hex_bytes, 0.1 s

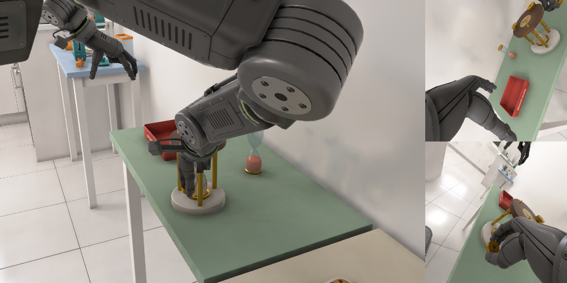R -41 431 713, 0 100 -1, -17 0 99, 20, tips 13 23 104, 20 55 105, 6 55 105, -8 36 47, -18 35 43. L -243 304 1027, -3 95 31, -100 0 -9, 81, tips 13 11 103, 20 -89 104, 5 -89 105, -8 -34 56, -18 -32 50. Base. Camera 533, 0 42 91, 100 -1 0

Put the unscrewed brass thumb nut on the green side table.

7FE8018FE7FD7FD8CFF00800800800800800800800800800800800800800800800800800800800800800000800800800800800800800800800800800800800800800800800800
